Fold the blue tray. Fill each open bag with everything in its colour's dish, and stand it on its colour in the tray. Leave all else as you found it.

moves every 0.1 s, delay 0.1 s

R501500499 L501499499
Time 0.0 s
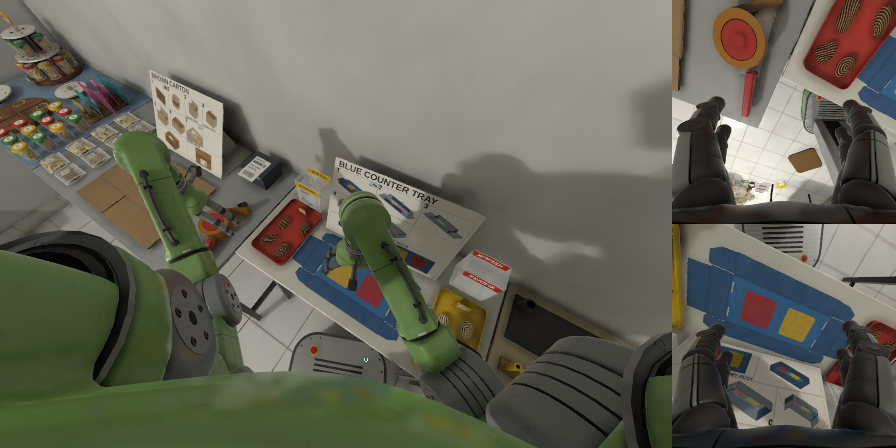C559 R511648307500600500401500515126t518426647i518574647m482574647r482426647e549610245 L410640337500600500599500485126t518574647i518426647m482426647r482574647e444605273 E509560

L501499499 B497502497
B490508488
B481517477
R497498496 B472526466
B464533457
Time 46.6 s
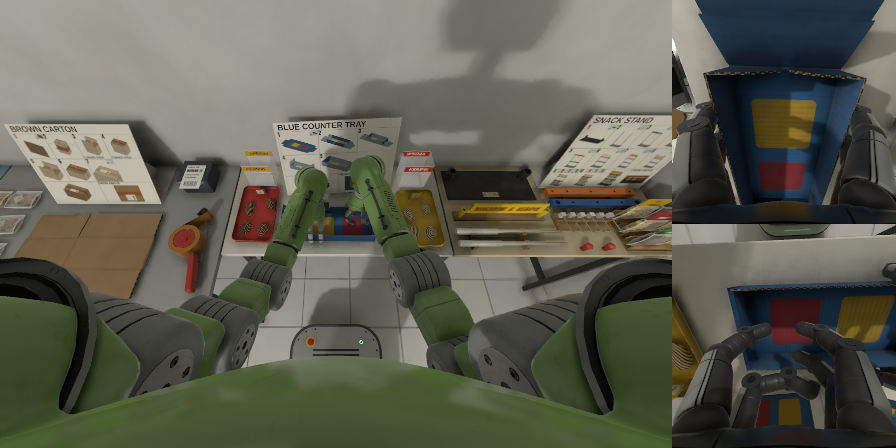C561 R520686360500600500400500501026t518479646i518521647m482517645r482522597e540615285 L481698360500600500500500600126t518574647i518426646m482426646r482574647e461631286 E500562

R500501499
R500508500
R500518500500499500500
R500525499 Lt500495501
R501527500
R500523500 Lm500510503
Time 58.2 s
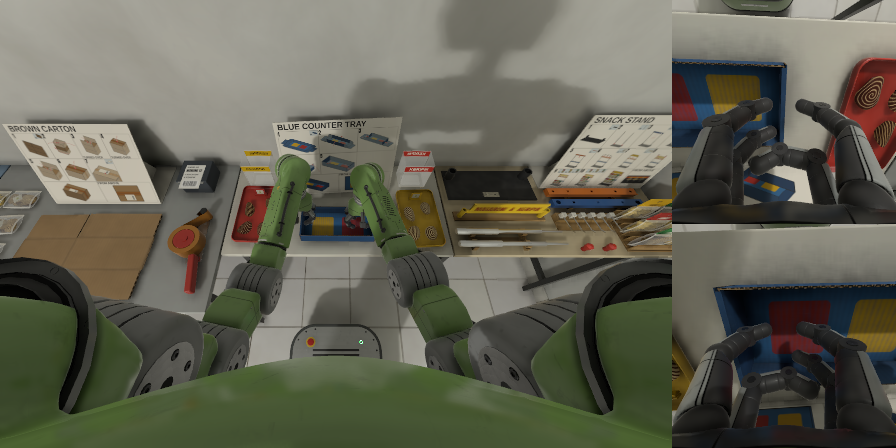C561 R521691360500600500400500500026t518480646i518522646m482517645r482522597e540618285 L467683358496600500400496500025t518520646i518479646m482484645r482479598e457627282 E500562

R539468487499504500500 L523489489499492498500
R553478483500505500500 L539498484499487500500
R559484481500505500500 L550499480500483500500
R561485481499506500500 L555498477500482500500
R561485481499506499500 L552497477500483499500
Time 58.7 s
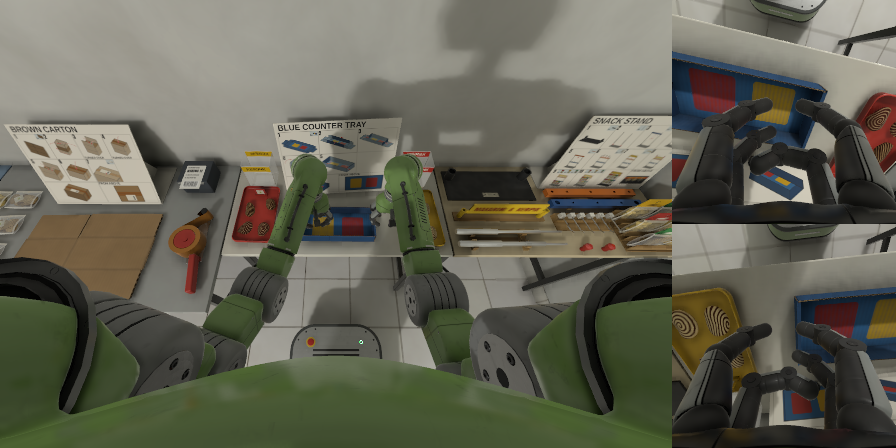C561 R547676352499600501400499508026t518479646i518522646m482517645r482522597e549618274 L488678351499600500403499475025t518520646i518479646m482484645r482479598e461626279 E500562

R560486481499506499500 L541498481500486499500
R560486481499506499500e513492491 L529499487499490499500e506499499
R560485481499506499500e507494497 L515500493499494499500e506499501
R560485481499506499500
R558486481500506499500
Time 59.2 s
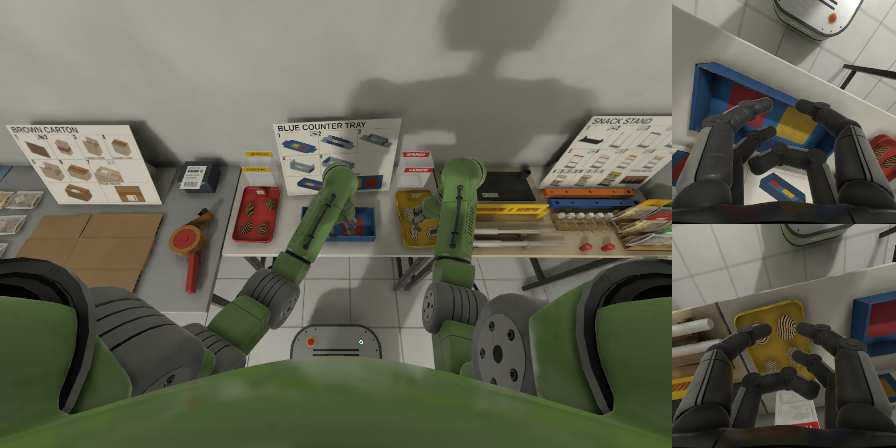C561 R575670344499600500402499518026t518479646i518522646m482517645r482522597e554616270 L501678345500600500408499460025t518520646i518479646m482484645r482479598e466625278 E500562

R554487482500505499500 L499499500
R543489485500504499500
R531492489499503499500
R516495494
hold
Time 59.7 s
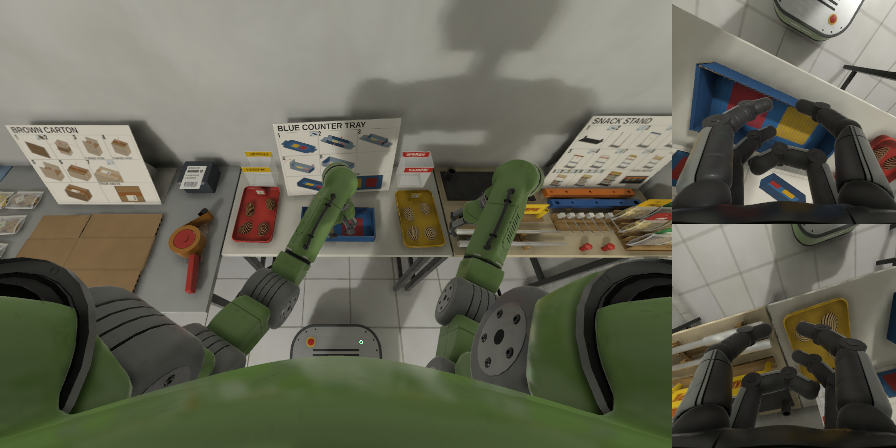C561 R598665337499600500403499525026t518479646i518522646m482517645r482522597e561614271 L501678345500600500408500460025t518520646i518479646m482484645r482479598e465625278 E500562

R500499498
hold
hold
hold
L499499498
hold
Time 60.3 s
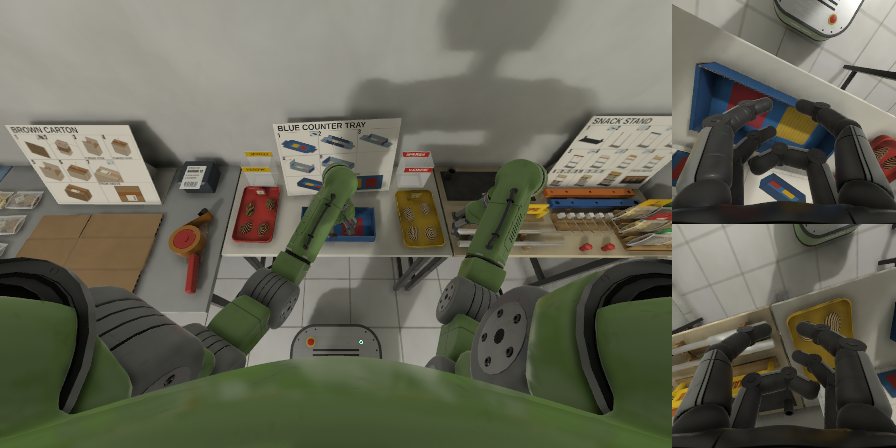C561 R599665337499600500403500525026t518479646i518522646m482517645r482522597e561614271 L501678345500600499408500460025t518520646i518479646m482484645r482479598e465625278 E500562

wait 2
Lt500503501i500497501m500497501r500501505
Lt500516504i500485504m500484505r500513528
Lt500535504i500466504m500463505r500546549
Lt501543500i500456500m500454501r500580544
Lt501537496i500461496m500458496r500579522
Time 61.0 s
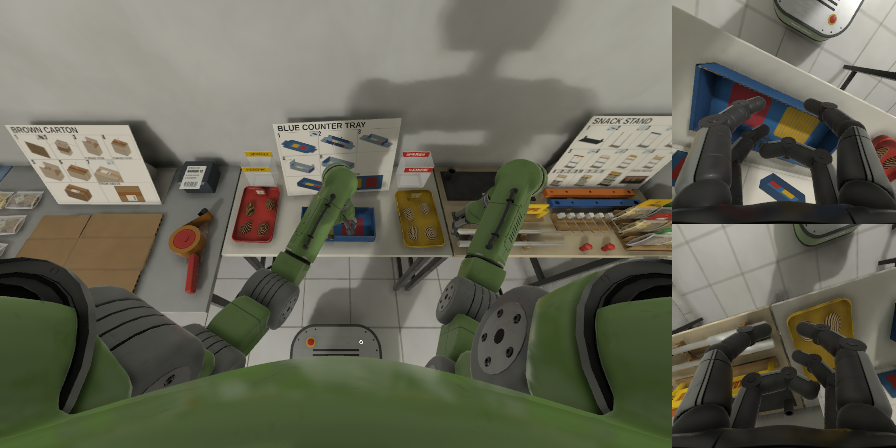C561 R599665337500600500403500525026t518479646i518522646m482517645r482522597e561614271 L501678345500600499408500460056t518537651i518465650m482468650r482490626e465625277 E500562

Lr500557501
hold
Lm500496499r500511497
Li500499500
B502498496
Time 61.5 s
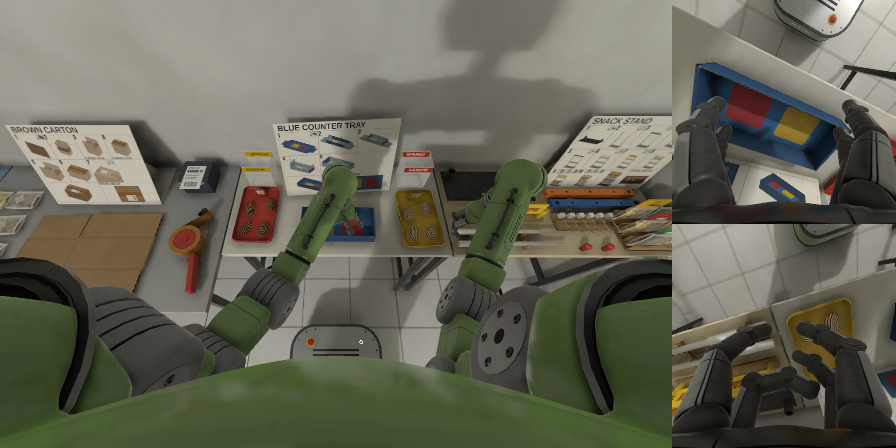C561 R599665337500600500403500525026t518479646i518522646m482517645r482522597e561614271 L501678345500600499408500460126t519573647i518427646m482427646r482572647e465625277 E500562

B510491486
B520480471
B529470457
B536462446
B540457439
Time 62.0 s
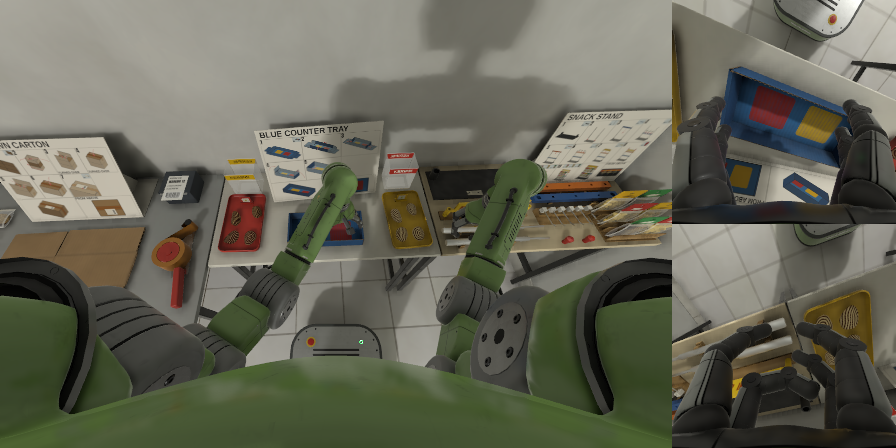C561 R600664338500600500403500525026t518479646i518522646m482517645r482522597e564614273 L503678346501600500408501460126t519574646i518426647m482426647r482574647e468625280 E500562

B541455437
B540457439
B536462446
B528470456
B519480470
